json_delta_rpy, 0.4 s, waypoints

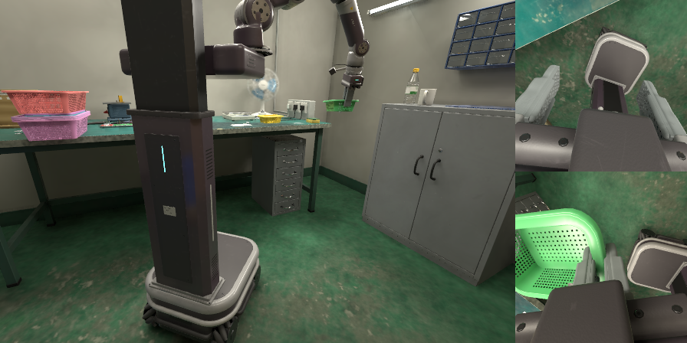R 411 -513 920, 19 8 -98, -92 -34 -20, 13. L 327 241 1014, -1 -1 -100, 19 -98 1, 94. Base. Camera -759 -475 963, 90 29 -32, 31 -95 2

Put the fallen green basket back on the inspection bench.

{"right": {"position": {"x": 0.1, "y": -0.2, "z": 0.2}, "rotation": {"roll": 0.1, "pitch": -0.1, "yaw": 0.0}, "grip": 0.10}, "left": {"position": {"x": -0.1, "y": -0.3, "z": 0.2}, "rotation": {"roll": 0.2, "pitch": 0.1, "yaw": 0.0}}, "base": {"forward": -21.1, "left": 15.8, "turn_left": 4.5}}
